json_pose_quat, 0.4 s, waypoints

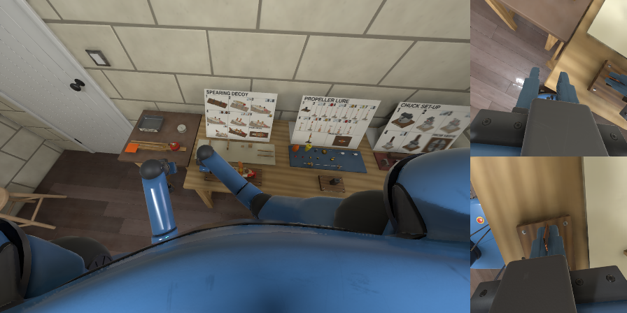R 485 97 69, 17 14 -98, 96 -24 14, 5. L 456 254 157, 42 4 -91, 10 -99 0, 28. Camera 95 -9 863, 48 -7 -87, -15 -99 0
{"right": {"position": [0.485, 0.097, 0.069], "rotation": [0.000, 0.778, 0.618, 0.111], "gripper": 0.005}, "left": {"position": [0.456, 0.254, 0.157], "rotation": [0.010, -0.975, -0.051, -0.215], "gripper": 0.028}}

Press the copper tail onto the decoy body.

{"right": {"position": [0.484, 0.096, 0.066], "gripper": 0.000}, "left": {"rotation": [0.010, -0.975, -0.047, -0.215]}}
